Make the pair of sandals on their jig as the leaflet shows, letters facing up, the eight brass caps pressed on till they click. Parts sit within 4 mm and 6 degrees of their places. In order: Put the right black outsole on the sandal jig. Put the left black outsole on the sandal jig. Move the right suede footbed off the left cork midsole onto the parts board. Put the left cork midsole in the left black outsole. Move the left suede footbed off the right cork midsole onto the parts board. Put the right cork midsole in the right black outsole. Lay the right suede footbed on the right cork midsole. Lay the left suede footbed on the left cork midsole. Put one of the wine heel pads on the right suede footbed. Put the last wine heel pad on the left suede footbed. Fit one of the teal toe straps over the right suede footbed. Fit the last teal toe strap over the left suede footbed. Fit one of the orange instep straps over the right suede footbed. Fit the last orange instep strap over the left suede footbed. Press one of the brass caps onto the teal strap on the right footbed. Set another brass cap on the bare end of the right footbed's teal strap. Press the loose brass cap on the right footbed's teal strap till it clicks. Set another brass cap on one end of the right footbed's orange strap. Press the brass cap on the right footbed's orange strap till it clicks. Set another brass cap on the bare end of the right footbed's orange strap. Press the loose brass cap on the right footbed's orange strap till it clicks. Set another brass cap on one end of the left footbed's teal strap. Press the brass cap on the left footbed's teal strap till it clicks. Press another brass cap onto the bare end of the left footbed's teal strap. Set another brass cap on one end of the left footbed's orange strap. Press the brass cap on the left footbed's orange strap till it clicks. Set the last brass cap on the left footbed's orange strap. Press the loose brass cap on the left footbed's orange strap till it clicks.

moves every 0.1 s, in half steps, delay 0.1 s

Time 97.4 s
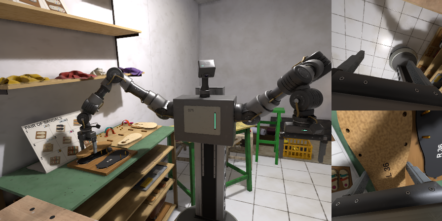C512 R375625552500600500590500457093e420512575 L617586424500600500408500540110e657507472

R500512502e489514516
R498512502e491512507
R500512500e494508501
R500508500500500500500
hold
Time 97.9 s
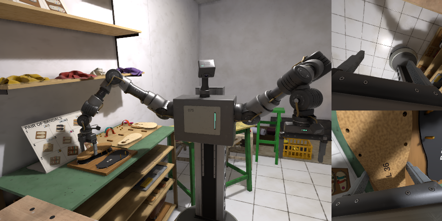C512 R375628552500600500590500457093e418514577 L617586424500600500408500540110e657507472

hold
hold
R502508500
R502518500
R500524500
R500524500500500500512
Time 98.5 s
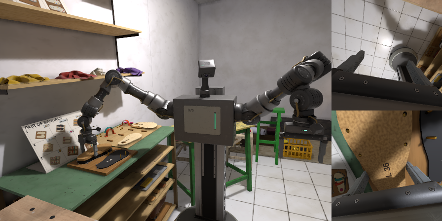C512 R375630552501600500590499457093e417516577 L617586424500600500408500540110e657507472

hold
hold
hold
hold
R500490502
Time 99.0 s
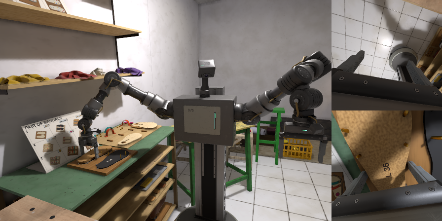C512 R375632552500600500590500457105e416517577 L617586424500600500408500540110e657507472

R500476502
R500458500
R500450498
R500464498
hold
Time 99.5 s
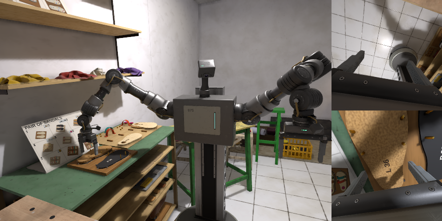C512 R375624552500600500590500457105e420512579 L617586424500600500408500540110e657507472

R500500502
hold
hold
R512492526502508500505
R523486557502518500500
